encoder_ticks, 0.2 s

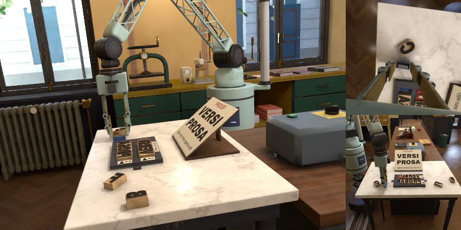R joints 28 45 94 0 40 -53, 762 -394 40, 0 0 -100, -42 91 0, 53. Torso joints 196. Base. Camera 1795 174 356, -93 -29 -23, -28 96 -8
2369,2565,3122,2045,2507,1449,53,196,0,0,2048

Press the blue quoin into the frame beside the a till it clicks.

2369,2565,3122,2045,2507,1449,31,196,0,0,2048
